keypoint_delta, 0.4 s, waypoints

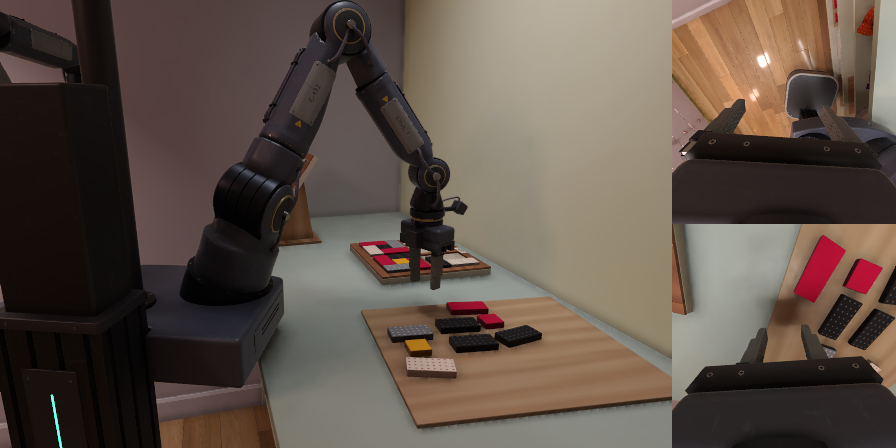R 184 358 936, 1 100 0, 56 0 -83, 48. L -589 123 1153, 0 100 0, 99 0 -14, 110. Base. Camera 436, 0 25 97, 100 1 0

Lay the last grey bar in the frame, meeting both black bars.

R468514390527501511471501488 L500500500500500499500500500 B500500500
